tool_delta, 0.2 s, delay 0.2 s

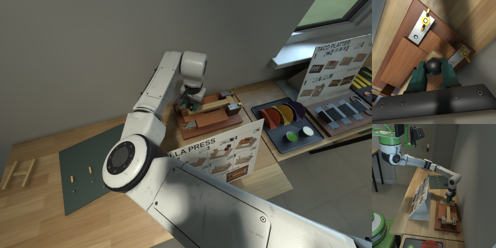R 28 494 347, 0 100 0, -91 0 42, 32. Base. Head -17 63. Camera 619, 0 89 45, 100 0 0

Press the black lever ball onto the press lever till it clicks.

R500500505500500500491 E501500
